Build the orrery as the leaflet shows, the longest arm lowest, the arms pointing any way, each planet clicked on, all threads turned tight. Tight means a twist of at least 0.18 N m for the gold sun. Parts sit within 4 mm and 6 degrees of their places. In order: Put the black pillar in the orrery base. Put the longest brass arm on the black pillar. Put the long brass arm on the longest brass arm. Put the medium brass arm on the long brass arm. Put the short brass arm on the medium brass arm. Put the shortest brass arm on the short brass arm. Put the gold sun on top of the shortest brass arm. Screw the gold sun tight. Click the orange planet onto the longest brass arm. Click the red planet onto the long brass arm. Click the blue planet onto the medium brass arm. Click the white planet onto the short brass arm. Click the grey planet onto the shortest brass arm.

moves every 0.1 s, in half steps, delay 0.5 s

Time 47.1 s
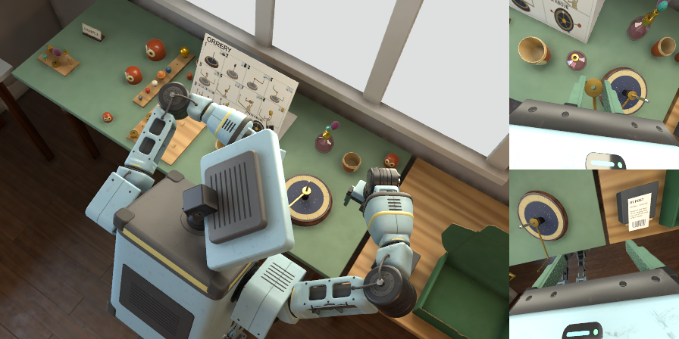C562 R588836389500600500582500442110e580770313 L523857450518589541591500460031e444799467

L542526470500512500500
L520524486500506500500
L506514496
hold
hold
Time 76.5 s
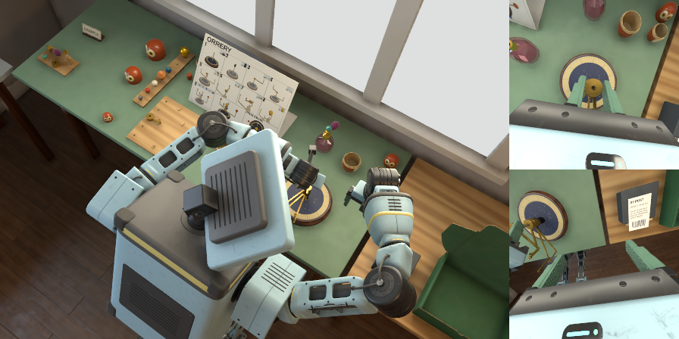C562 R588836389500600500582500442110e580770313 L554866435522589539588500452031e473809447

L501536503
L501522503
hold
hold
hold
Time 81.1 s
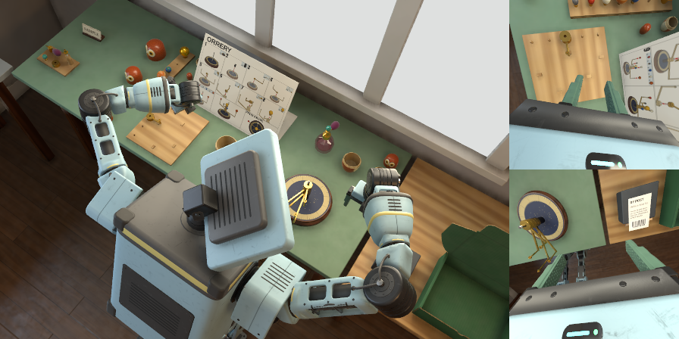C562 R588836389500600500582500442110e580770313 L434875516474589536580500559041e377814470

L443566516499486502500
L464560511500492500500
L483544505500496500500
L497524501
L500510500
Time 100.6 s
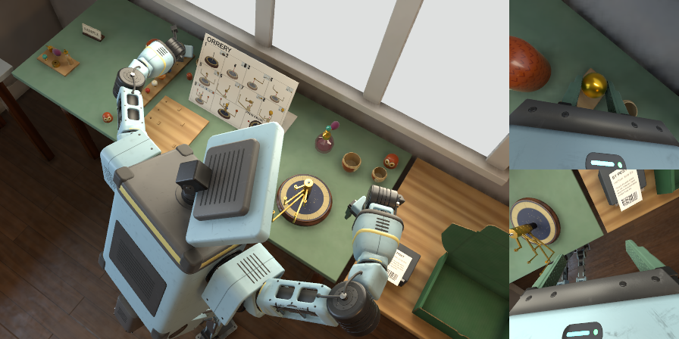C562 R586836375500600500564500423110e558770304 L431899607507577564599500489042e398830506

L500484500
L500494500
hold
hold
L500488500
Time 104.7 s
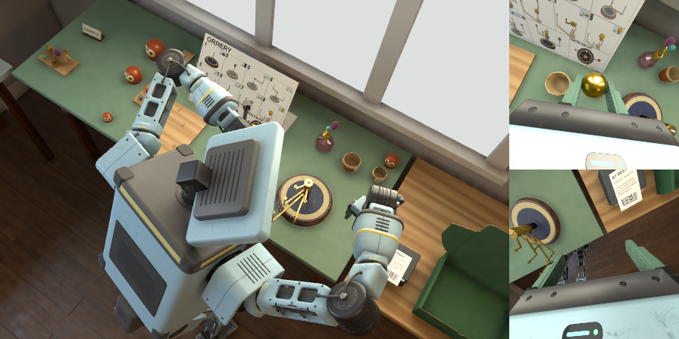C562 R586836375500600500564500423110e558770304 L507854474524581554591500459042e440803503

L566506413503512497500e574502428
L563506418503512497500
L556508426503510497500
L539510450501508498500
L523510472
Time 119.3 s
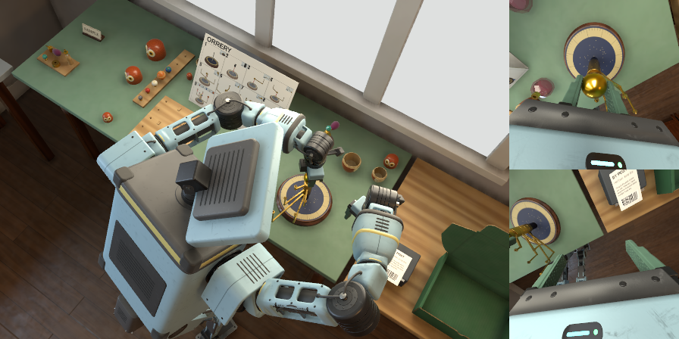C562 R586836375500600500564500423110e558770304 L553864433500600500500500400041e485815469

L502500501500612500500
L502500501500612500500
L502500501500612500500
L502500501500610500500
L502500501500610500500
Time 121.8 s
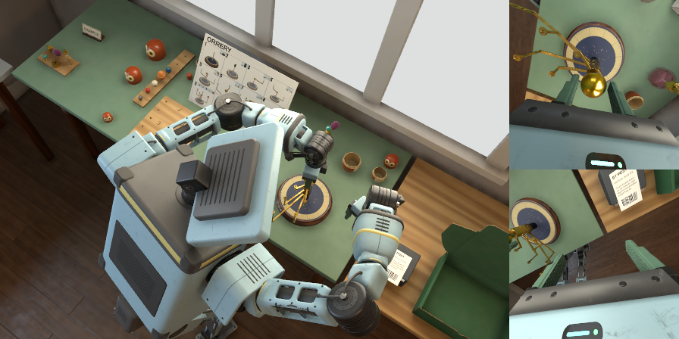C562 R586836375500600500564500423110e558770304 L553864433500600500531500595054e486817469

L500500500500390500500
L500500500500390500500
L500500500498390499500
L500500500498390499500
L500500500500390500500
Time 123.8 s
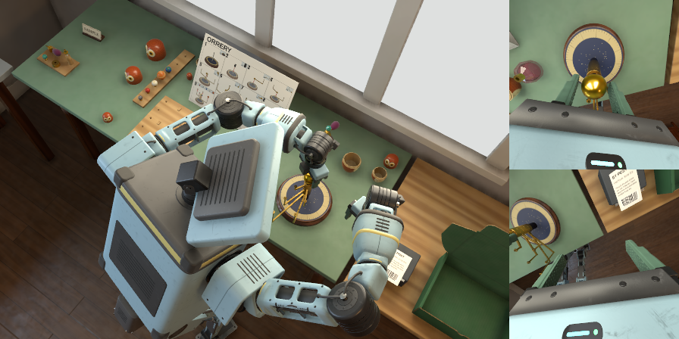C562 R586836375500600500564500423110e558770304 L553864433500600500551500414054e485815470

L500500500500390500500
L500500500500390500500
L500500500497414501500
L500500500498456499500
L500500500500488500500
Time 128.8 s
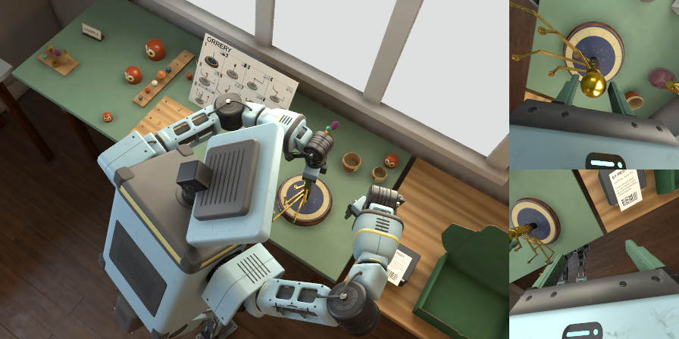C562 R586836375500600500564500423110e558770304 L553865433500600500532500595054e486817469

L500500500498390499500
L500500500498390499500
L500500500500390500500
L500502500500390500500
L500500500500390500500
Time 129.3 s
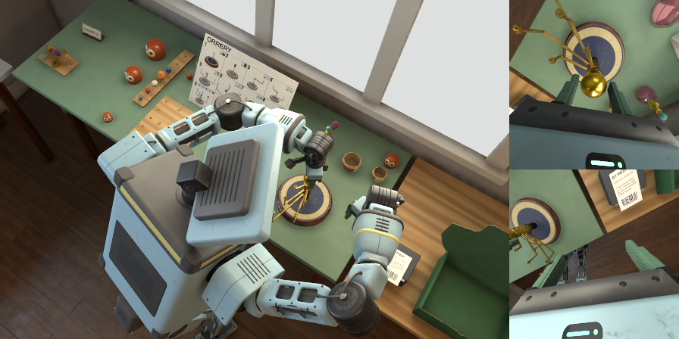C562 R586836375500600500564500423110e558770304 L553865433500600501490500600054e486817470

L500500500498390499500
L500500500498390499500
L500500500500390500500
L500500500500390500500
L501500498500390500500
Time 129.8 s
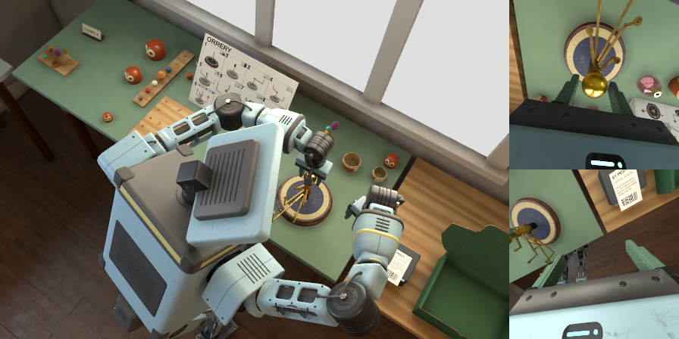C562 R586836375500600500564500423110e558770304 L553865433500600500415500553054e486817470

L500500500500390500500
L500500500500390500500
L500500500498390499500
L500500500498390499500e497492503
L500500500500388500500
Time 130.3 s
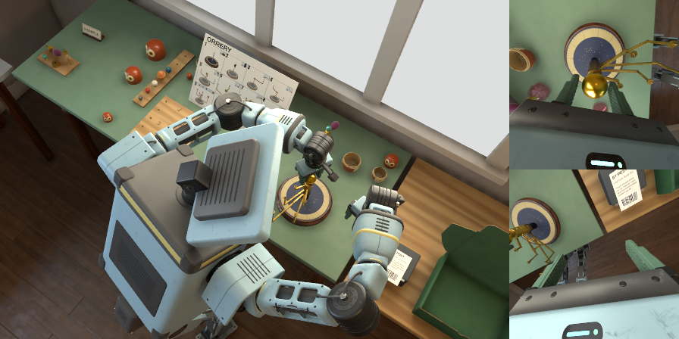C562 R586836375500600500564500423110e558770304 L553865433500600500416500446054e486816470

L500498500500388500500
L500500500500390500500
L500500500500390500500
L500500500500390500500
L500500500498390499500
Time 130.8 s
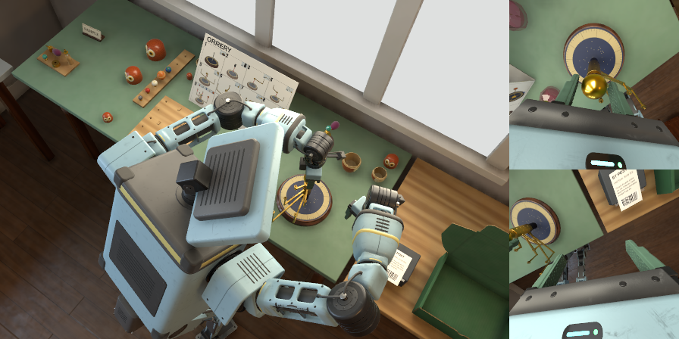C562 R586836375500600500564500423110e558770304 L553865433500600500502500400054e485816470

L500500500498390499500
L500500500500390500500
L500500500500390500500
L500500500500390500500
L500500500498398499500
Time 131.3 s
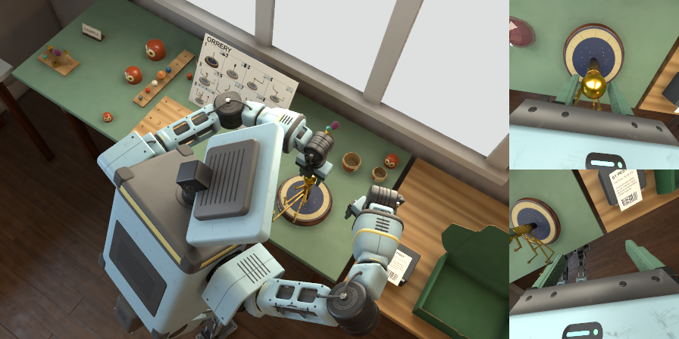C562 R586836375500600500564500423110e558770304 L553865433500600501581500441054e485815470

L500500500498436499500
L500500500499476502500
hold
L500500500500500500460
L500500500500500500460
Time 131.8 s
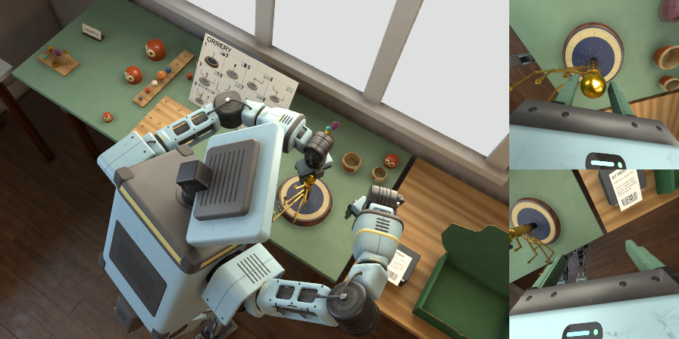C562 R586836375500600500564500423110e558770304 L553865433500600501588499547054e485814470

L500500500500500500460
L502500501500500500490
L502500501500508500490
L502500501501546498490
L502500501501586498500
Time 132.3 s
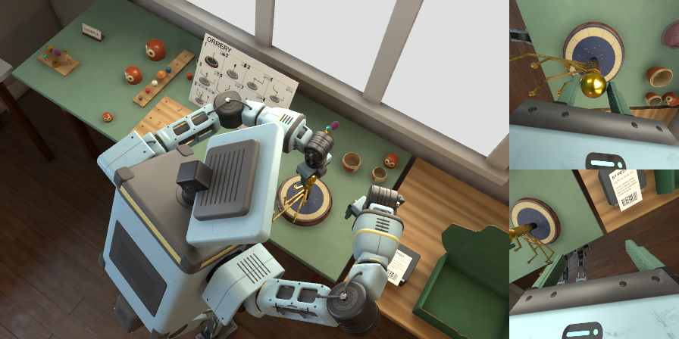C562 R586836375500600500564500423110e558770304 L553865433500600500577500563043e485814469

L502500501501606498500
L502500501501610498500
L502500501501610498500
L502500501501610498500
L504500501501610498500
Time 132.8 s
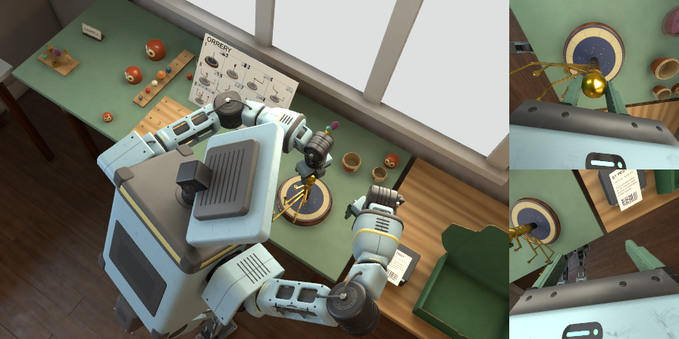C562 R586836375500600500564500423110e558770304 L553865433500600500590500544041e485814469

L504500501501610498500
L504500501501612498500
L504500501501612498500
L504500501501610498500
L504500501501610498500
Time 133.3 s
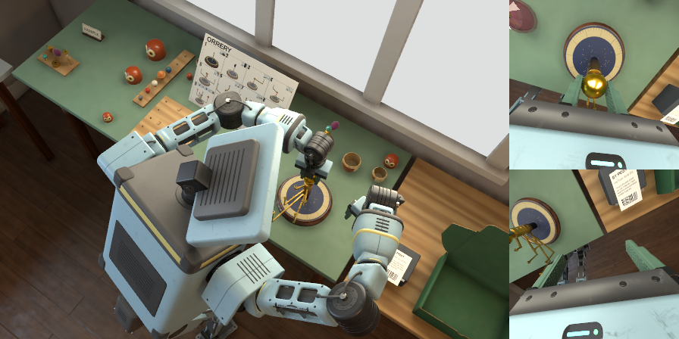C562 R586836375500600500564500423110e558770304 L553865433500600500585500447041e485815470

L504500501501610498500
L504500501501610498500
L504500501501610498500
L504500501501610498500
L502500501501610498500
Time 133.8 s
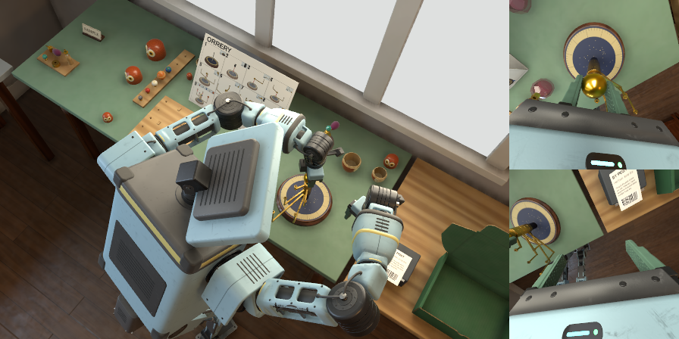C562 R586836375500600500564500423110e558770304 L553865433500600500499500400041e485816470

L502500501501610498500
L502500501501612498500
L502500501501612498500
L502500501501610498500
L502500501501610498500
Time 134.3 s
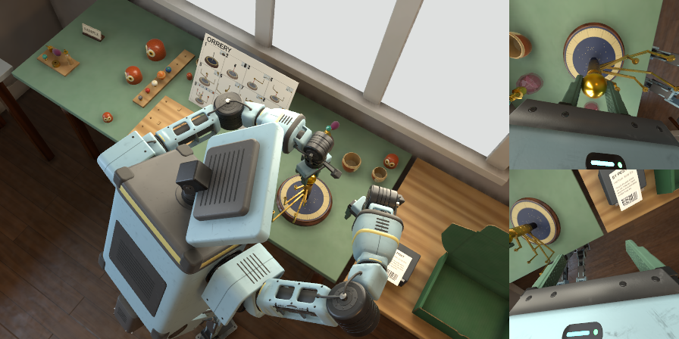C562 R586836375500600500564500423110e558770304 L553865433500600500420500440041e485816470

L502500501501610498500
L502500501501610498500
L502500501500610500500
L502500501500610500500
L502500501500610500500
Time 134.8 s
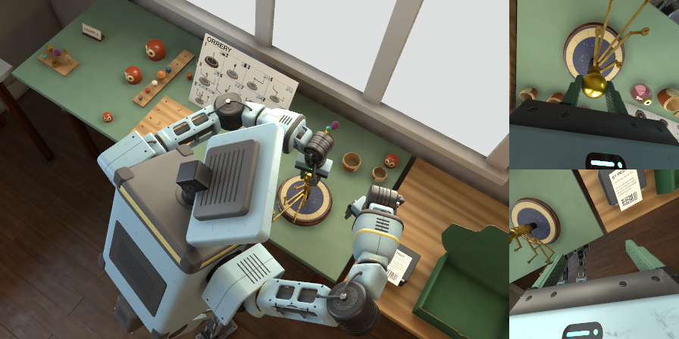C562 R586836375500600500564500423110e558770304 L553865433500600500411500546041e486816470

L502500501500604500500
L502500501500566500500
hold
hold
hold
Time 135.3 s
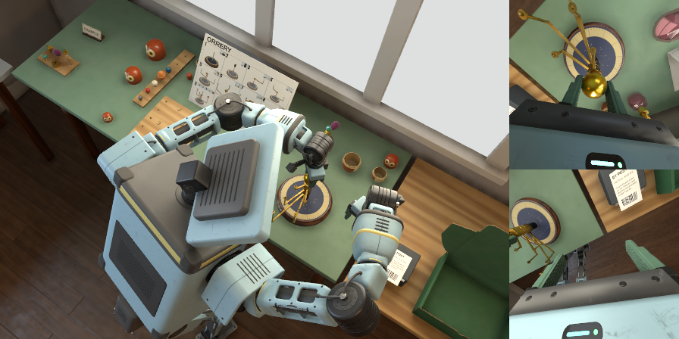C562 R586836375500600500564500423110e558770304 L553865433500600500493500600041e486817470

L502500501500500500513
hold
hold
hold
L498500499500476500500
L500500500500434500500
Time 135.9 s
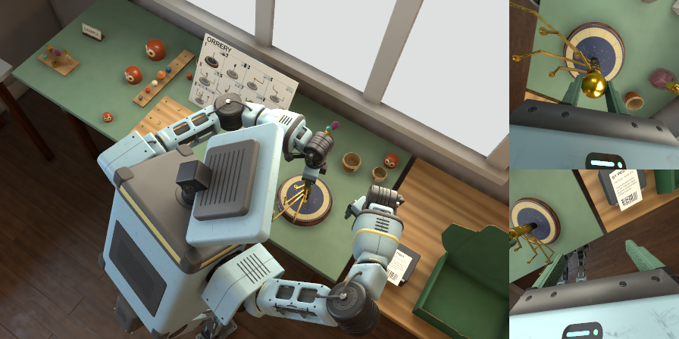C562 R586836375500600500564500423110e558770304 L553865433500600500532500595041e486817469

L499502502500402500500
L500502500500392500500
L500500500500392500500
L500498500500392500500
L500500500498392499500
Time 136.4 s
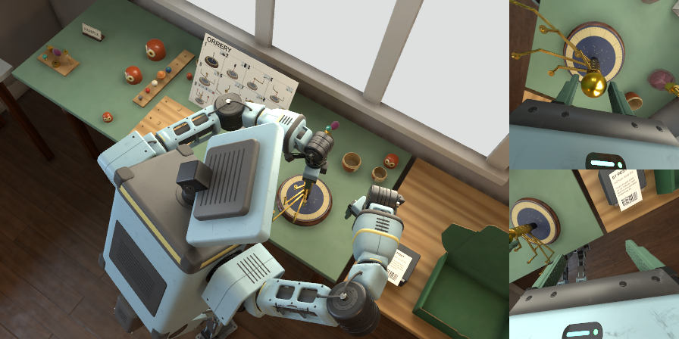C562 R586836375500600500564500423110e558770304 L553865433500600500526500597054e486817469

L500500500498390499500
L500500500500390500500
L500500500500392500500
L500500500500392500500
L500500500500392500500
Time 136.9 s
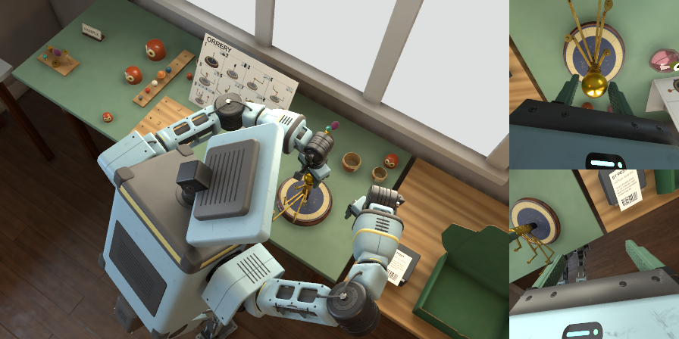C562 R586836375500600500564500423110e558770304 L553865433500600501436500577054e486817469

L500500500500392500500
L500500500498392499500
L500500500498392499500
L500500500500392500500
L500500500500390500500
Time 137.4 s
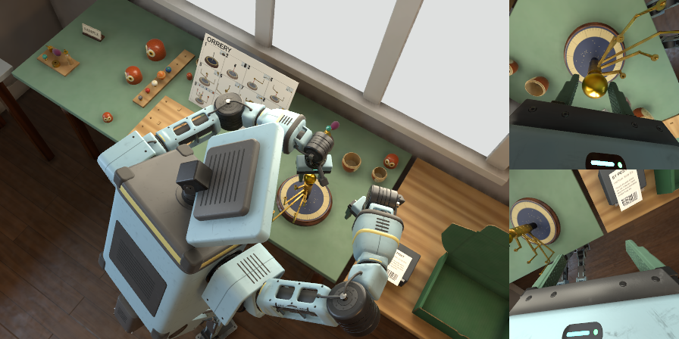C562 R586836375500600500564500423110e558770304 L553865433500600500401500487054e486817470

L500500500500390500500
L500500500500392500500
L500500500500392500500e501490498
L500500500500392500500
L500500500500392500500
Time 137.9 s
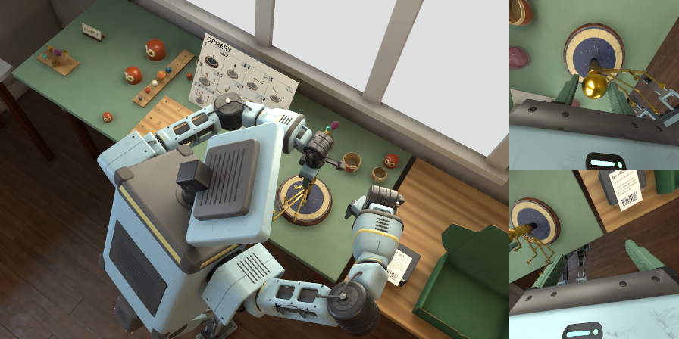C562 R586836375500600500564500423110e558770304 L553865433500600500457500409054e486817470

L500500500498392499500
L500498500498392499500
L500500500500392500500
L500502500500390500500
L500500500500390500500
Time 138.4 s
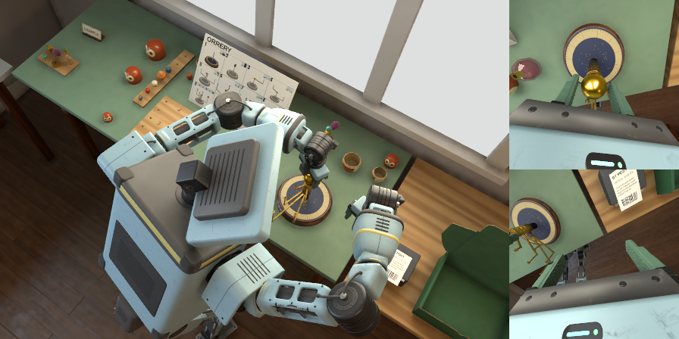C562 R586836375500600500564500423110e558770304 L553865433500600500554500416054e485815469

L500500500500392500500
L500500500500416500500
L500500500498458499500
hold
hold
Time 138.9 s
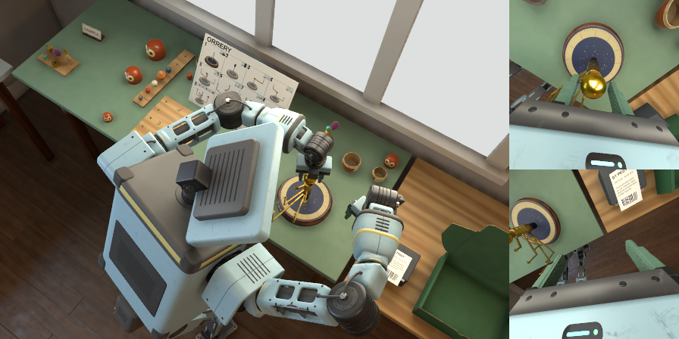C562 R586836375500600500564500423110e558770304 L553865433501600500600499500054e485815470

L500500500499502502460
L500500500500500500460
L501500498500500500460
L502500501500500500490
L502500501500524500490
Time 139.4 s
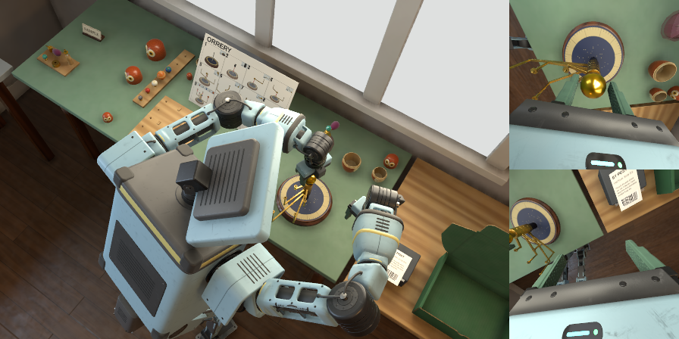C562 R586836375500600500564500423110e558770304 L553865433501600500583499556054e485814470

L502500501500564500490
L502500501501592498500
L502500501501604498500
L502500501503606499500
L502500501501604498500
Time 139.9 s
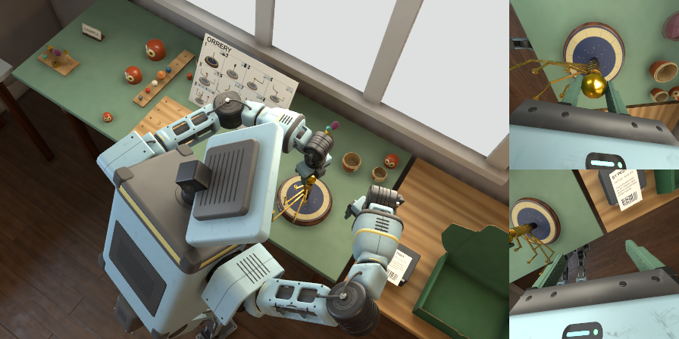C562 R586836375500600500564500423110e558770304 L553865433500600500583500556042e485814470

L502500501501604498500
L502500501501604498500
L502500501500606500500
L502500501500606500500
L502500501501606498500
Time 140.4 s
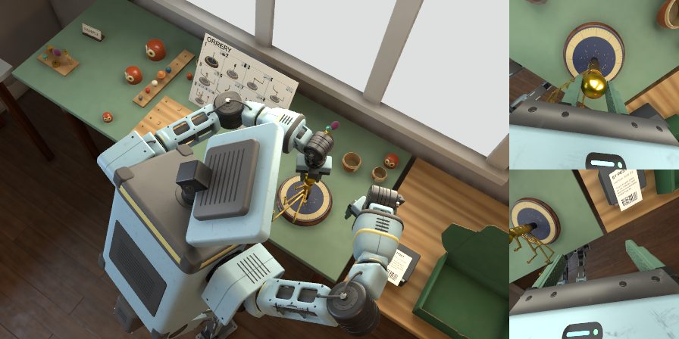C562 R586836375500600500564500423110e558770304 L553865433500600500598500481042e485815470

L502500501501604498500
L502500501500606500500
L502500501500606500500
L502500501500608500500
L502500501500608500500
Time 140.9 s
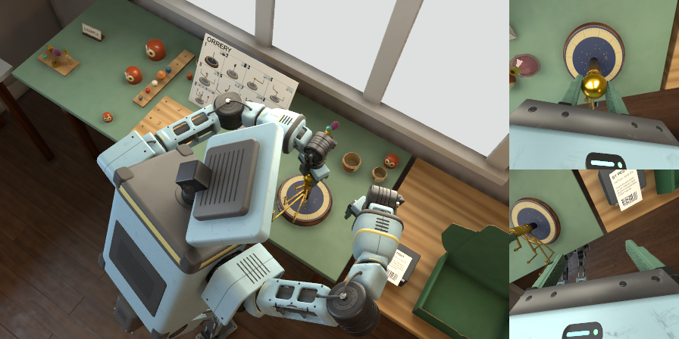C562 R586836375500600500564500423110e558770304 L553865433500600500550500413042e486816469

L501500503500608500500
L501500503501608498500
L501500504501586498500
L501500504501546498500
hold
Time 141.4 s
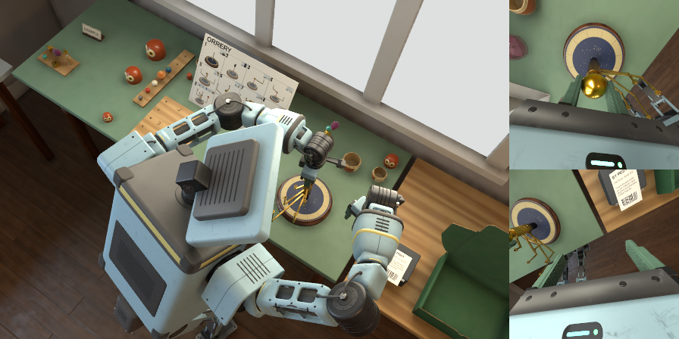C562 R586836375500600500564500423110e558770304 L553865433500600500450500413042e486816469

hold
L501500503502504501512
hold
L502500501500504500500
hold
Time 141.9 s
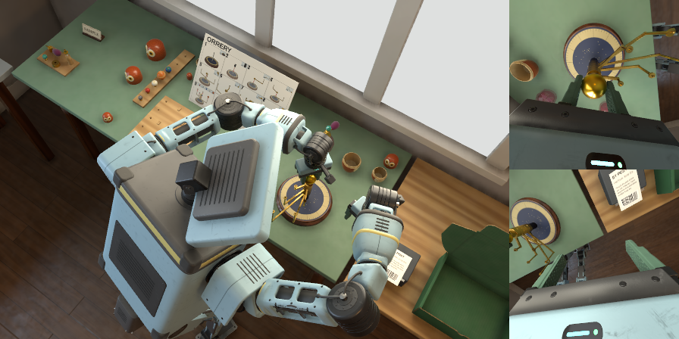C562 R586836375500600500564500423110e558770304 L553865433500600500405500470042e485816470

L500498500
L500488500
L500474500
L500458500
L497450503
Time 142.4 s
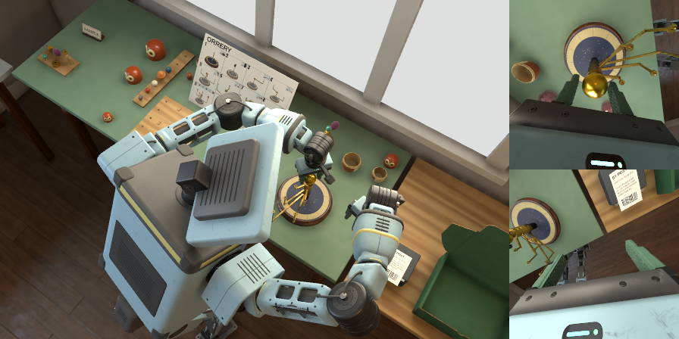C562 R586836375500600500564500423110e558770304 L553865433500600500404500472053e486816470

L485454514500496500500
L469464529500490500500
L449476548498482499500
L433482564496476499500
L426490574496474499500
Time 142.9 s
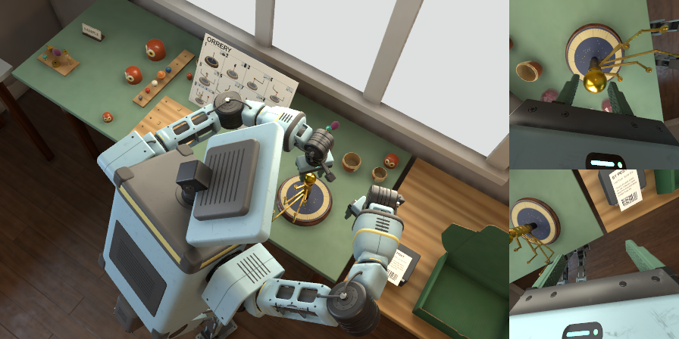C562 R586836375500600500564500423110e558770304 L553860433500600500404500472053e486814469

L422496577496474499500
L420502576496474501500
L420504576496474501500
L422506577496474499500
L423504575498474499500e402502549
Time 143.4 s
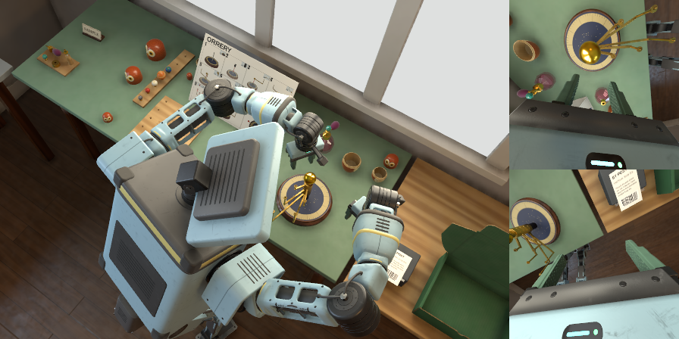C562 R586836375500600500564500423110e558770304 L543851443501600499408501461053e476810481

L423504575498474499500
L423504575496474499500
L422506577496472499500
L424504577499472497500
L424504577499474497500
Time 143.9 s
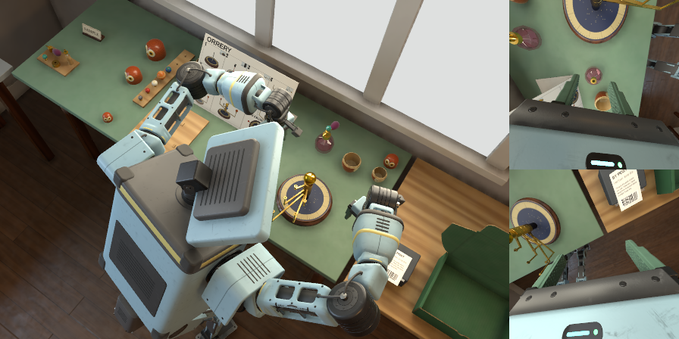C562 R586836375500600500564500423110e558770304 L522851463504600496420501440053e452813499

L423504575499474497500
L422506577499474497500
L424506577499474497500
L424504577499474497500
L422504577499474497500
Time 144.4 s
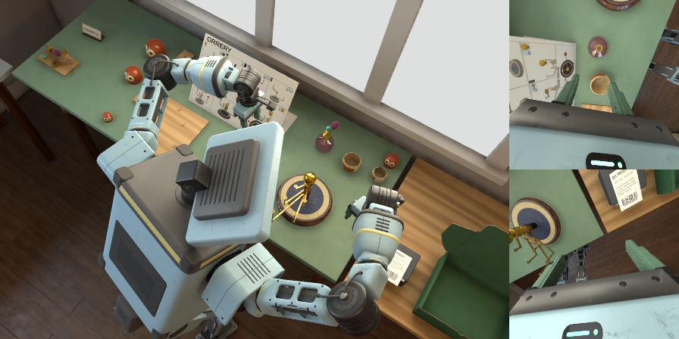C562 R586836375500600500564500423110e558770304 L501852484507600495438501422053e425815508

L422504577499472497500
L422504577499474497500
L424504577499474497500
L424506577499474497500
L424504577499472496500
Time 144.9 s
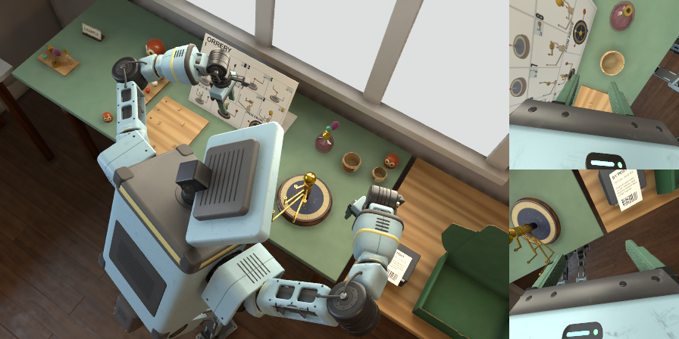C562 R586836375500600500564500423110e558770304 L480854504511599496459501409053e399818507

L422504577499472496500
L422504579501474498500
L424504579501474498500
L424504579501474496500
L424506577501474496500
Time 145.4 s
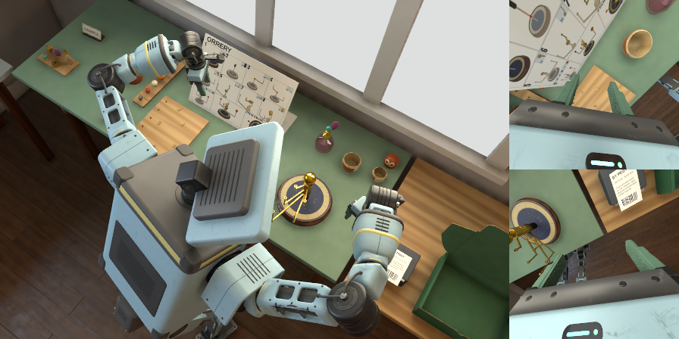C562 R586836375500600500564500423110e558770304 L459855525515599497482500402053e380819501

L425512575501474496500
L428518572501474498500
L434528566501476498500
L443540560501480498500
L450552552503484499500
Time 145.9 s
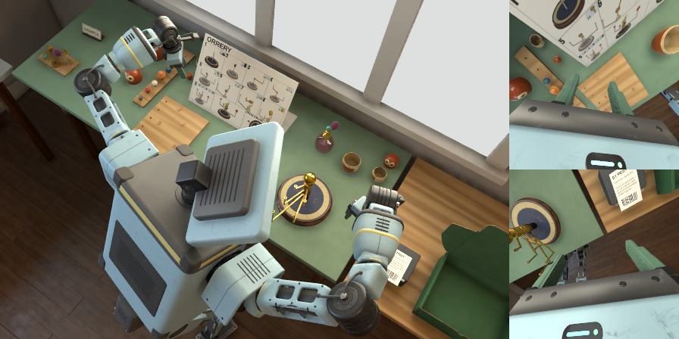C562 R586836375500600500564500423110e558770304 L438856546519598501508500400053e371819496

L460560543503486499500
L467570535503488499500
L474580527501490498500
L483586519
L489584513500496500500
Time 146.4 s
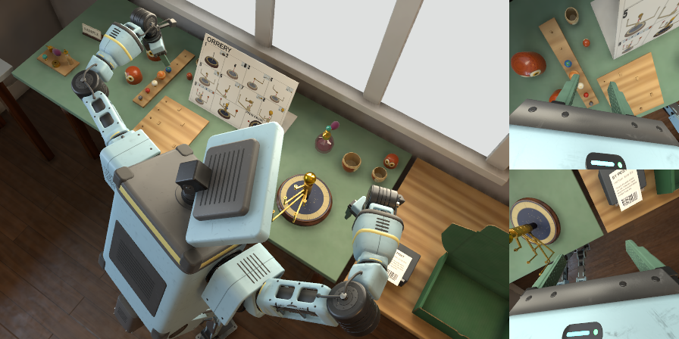C562 R586836375500600500564500423110e558770304 L419862564520598506530499404053e370820495

L495564507
L497540501
L500518500
hold
hold
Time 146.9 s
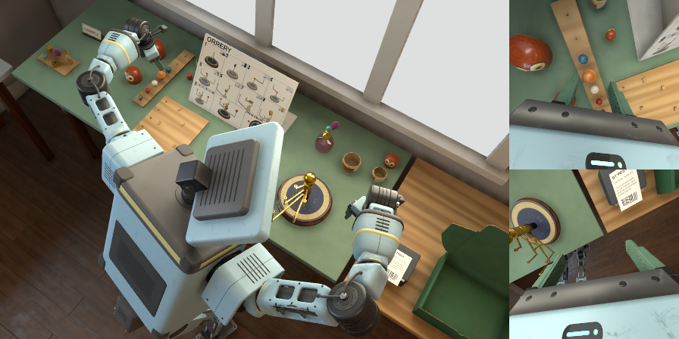C562 R586836375500600500564500423110e558770304 L410882573521597508539500408053e372823496

hold
L498510499
L496522501
L497532501
L499536502
L500534500
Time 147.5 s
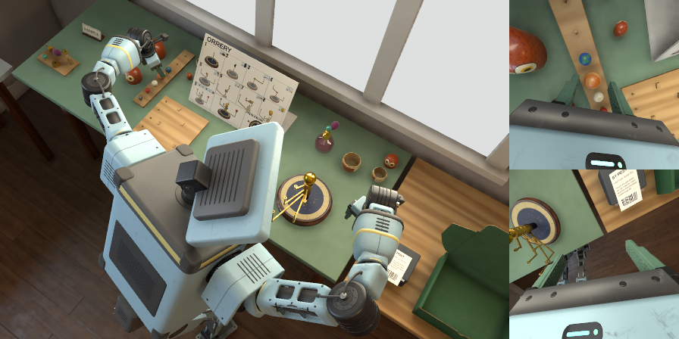C562 R586836375500600500564500423110e558770304 L409892574521597509540500408053e373825497

L498528499
hold
L500504500
hold
L500500500500500500460
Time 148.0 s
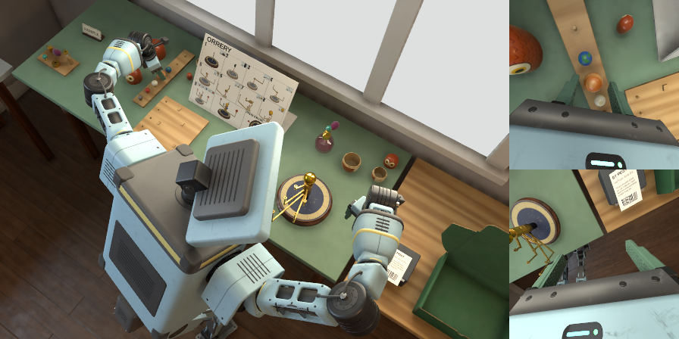C562 R586836375500600500564500423110e558770304 L409898574521597509540500408053e375827498

L500500500500500500460
L500500500500500500460
L500500500500500500490
L500496500500500500490
L500488500500500500490
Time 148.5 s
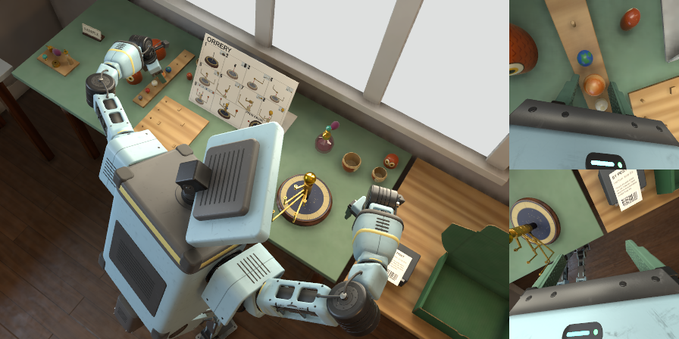C562 R586836375500600500564500423110e558770304 L409902574521597509540500408053e375828498

L500476500
L500464500
L500460500
L500464500
L500476500
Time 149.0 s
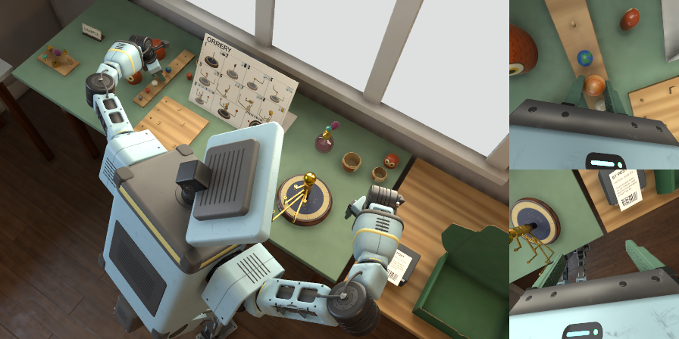C562 R586836375500600500564500423110e558770304 L409901574521597509540500408036e375828498

hold
L500498500
hold
hold
L501488498
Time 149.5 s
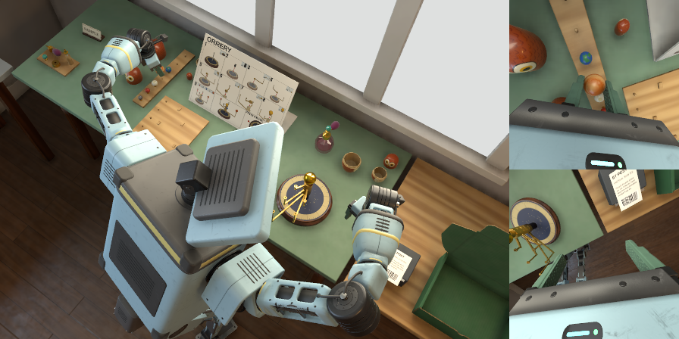C562 R586836375500600500564500423110e558770304 L409892574521597509540500408036e373825497

L501472498
L504444495
L507422487502502501500
L512414477500504500500
L519418469500508500500
L527430461500510500500
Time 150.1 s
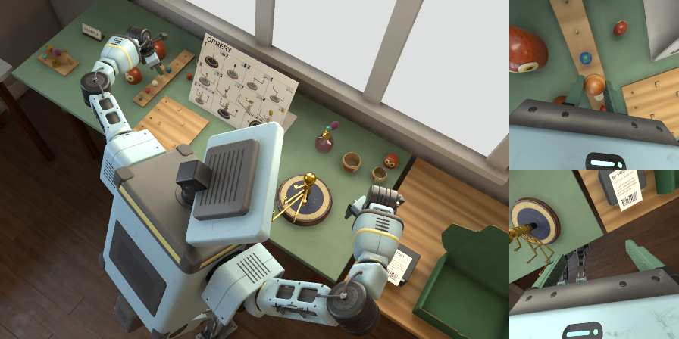C562 R586836375500600500564500423110e558770304 L409890574521597509540500408036e373825497

L532442450500510500500
L539452437498514499500
L545460427498516499500
L552472419498518499500
L556482412500520500500
